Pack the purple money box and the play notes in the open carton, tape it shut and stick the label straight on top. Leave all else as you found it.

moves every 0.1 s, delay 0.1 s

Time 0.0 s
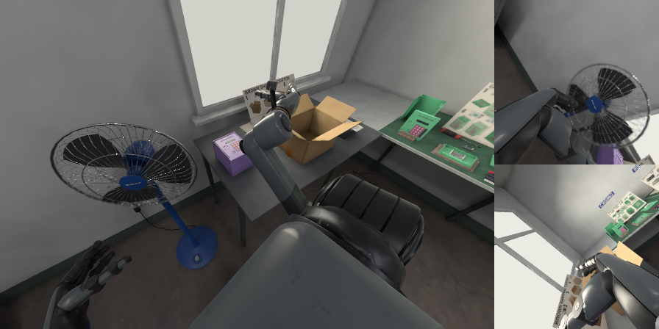C548 R528559385466510593594505534096t517487622i529606624m506607625r482607621e558620287 L429599275538510592587461468096t517513622i529394624m506393625r482393621e471604146 E455548

hold
Lt507496501i500497499m500499500
Lt537474501i501488494m500491498r500496499
Lt558444488i503473483m500475493r499487495
Lt552418468i504468476m500467487r497473485
Lt514410453i503475480m500469484r497470480
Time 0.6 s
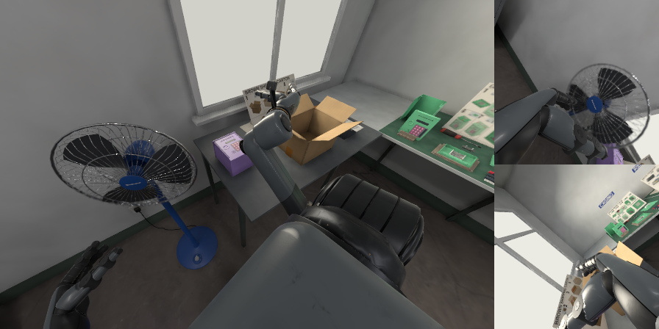C548 R528559385466510593594505534096t517487622i529606624m506607625r482607621e558620287 L429599275538510592587461468085t564479620i531379616m506377621r481385618e471604146 E455548

Lt485433461i502487488m500478484
Li501494494m500488489r499489490
Li501494493m500494493r499495495
Lt493496499
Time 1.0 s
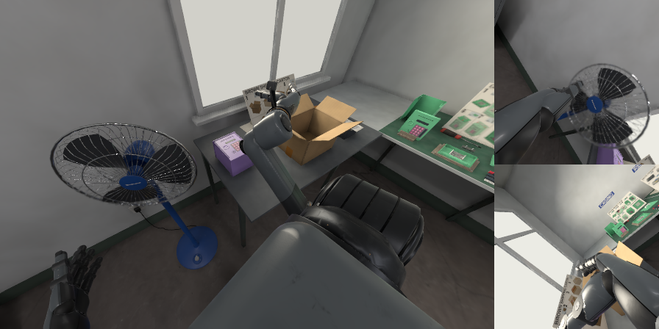C548 R528559385466510593594505534096t517487622i529606624m506607625r482607621e558620287 L429599275538510592587461468028t563399575i533361602m506349603r478358600e471604146 E455548

Rt507504501i500503499m500501500 Lr500498498
Rt537526501i501512494m500509498r500504499 Li500500499
Rt558556488i503527483m500525493r499513495
Rt552582468i504532476m500533487r497528485
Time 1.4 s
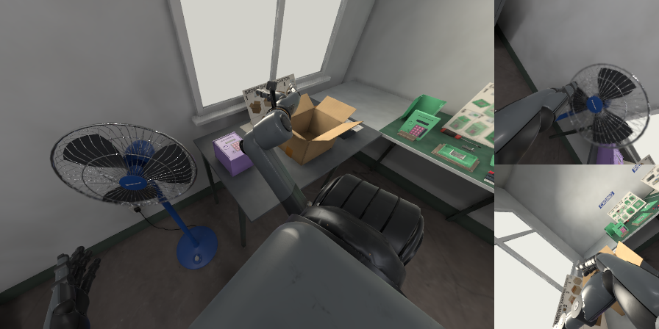C548 R528559385466510593594505534096t538499624i530611621m506612624r482609621e558620287 L429599275538510592587461468026t559397574i533360601m506348601r478356597e471604146 E455548

Rt514590453i503525480m500531484r497531480 Li500496495
Rt485567461i502513488m500522484
Ri501506494r499510490
Ri501506493m500506493r500504496
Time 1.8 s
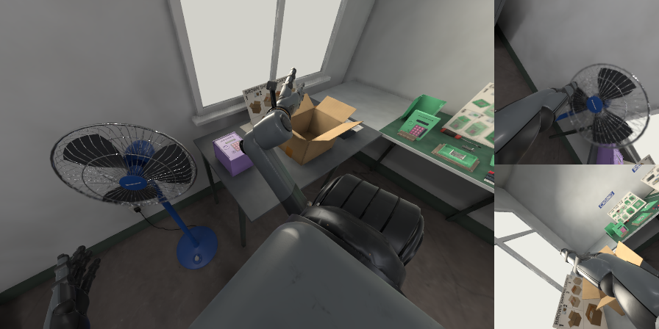C548 R528559385466510593594505534031t569596577i533637603m506649606r478641601e558620286 L429599275538510592587461468026t559397574i533360601m506348601r478356597e471604146 E455548

Rt493504499r500503497
R500498500 L500498500
R500493500i500500499e500493500 L500493500e500493500
R500486500e501485499 L500486500e500484500
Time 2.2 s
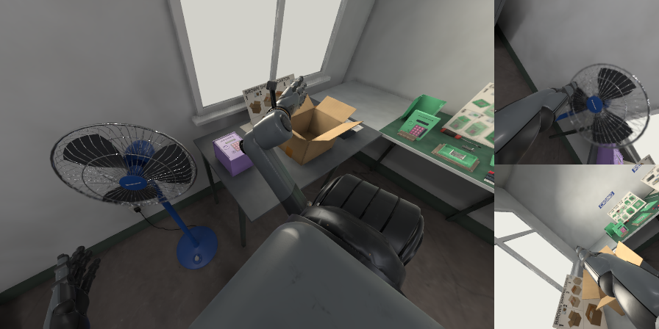C548 R528558385466510593594505534027t559603574i533641599m506653601r478644597e558619287 L429599275538510592587461468027t559397574i533360600m506348601r478356597e471603146 E455548

R500479500e500480500 L500480500e500480500
R500475500i500504495e498479504 L500475500e500480501
R500474500e497479505 L500473500e500480502
R500477500e499479502 L500477500e500480500
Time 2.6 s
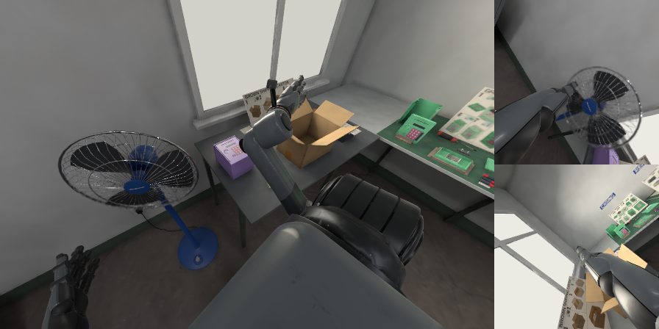C548 R528557386466510593594505534026t558603574i533639601m506653601r478644597e557618288 L429597275538510592587461468027t559397574i533360600m506348601r478356597e471603147 E455548

R500480500e500480500 L500480500e500479500
R500480499e500480499 L500481500e500479500
R500480499e501480499 L500480500e500479500
R500479500e500479500 L500479500e500479500
